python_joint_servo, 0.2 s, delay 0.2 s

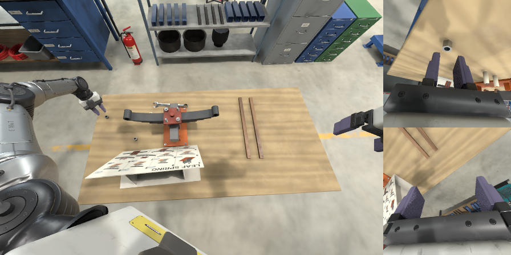R joints 115 54 -112 98 -76 86 -139, 530 -330 1237, 0 0 -100, 0 -100 0, 94. L joints 64 73 -117 52 133 -66 -157, 316 683 884, -18 -33 -93, 88 -47 -1, 27. Torso joints 471. Base. Camera 211 26 1595, 33 17 -93, 46 -89 0
right.servo_j([2.012, 0.945, -1.962, 1.719, -1.324, 1.510, -2.425])
right.gripper.move(0.094)
left.servo_j([1.120, 1.282, -2.044, 0.910, 2.324, -1.156, -2.741])
left.gripper.move(0.027)
torso.move(0.471)
base.move(0.000, 0.000, 0.000)

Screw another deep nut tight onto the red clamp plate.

left.servo_j([1.184, 1.391, -2.075, 1.182, 2.072, -0.875, -2.519])
left.gripper.move(0.032)
